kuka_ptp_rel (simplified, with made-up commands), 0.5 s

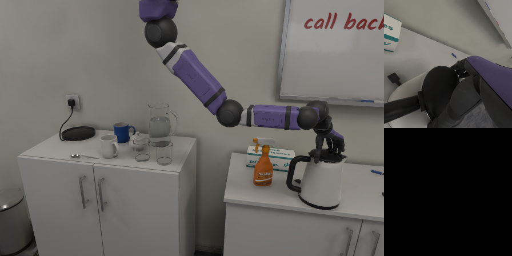R joints 145 38 63 -66 -57 7, -401 -491 125, -10 -4 -99, 8 -100 3, 93, tips 15 -17 119, 22 110 116, 5 108 122, -12 110 116, -29 98 101. Torso joints 332. Base. Camera -927 518 607, 77 -54 -35, -57 -82 1

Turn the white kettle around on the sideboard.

PTP_REL {A1 1.92, A2 8.84, A3 -17.84, A4 -8.94, A5 5.11, A6 -15.45}
SET_thumb({thumb_x 1.0, thumb_y -1.0, thumb_z 0.0})
SET_index({index_x -0.3, index_y -1.1, index_z 0.0})
